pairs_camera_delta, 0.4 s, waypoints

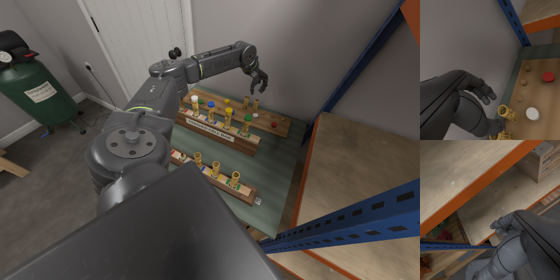R 367 466 261, -63 -20 75, 74 15 66, 81, tips 13 -10 103, 18 89 104, 3 90 105, -11 90 102, -24 88 86. L 212 -221 720, 0 62 78, -91 33 -26, 32, tips 12 -17 105, 20 -62 106, 5 -62 105, -8 -34 55, -18 -33 50. Base. Head 53 53. Camera 594, 0 -60 -80

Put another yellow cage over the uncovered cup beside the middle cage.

R: position x=+0 y=+0 z=+0 rotation rx=+0.1 ry=-0.1 rz=+0.1 | L: position x=+23 y=+1 z=+44 rotation rx=+1.2 ry=-5.7 rz=-7.4 grip=+1 thumb thumb_x=+0 thumb_y=+0 thumb_z=+0 middle middle_x=+0 middle_y=+0 middle_z=+0 ring ring_x=+0 ring_y=+0 ring_z=-1 little little_x=+0 little_y=+0 little_z=+0 | base forward=+0 left=+0 turn_left=+0.0
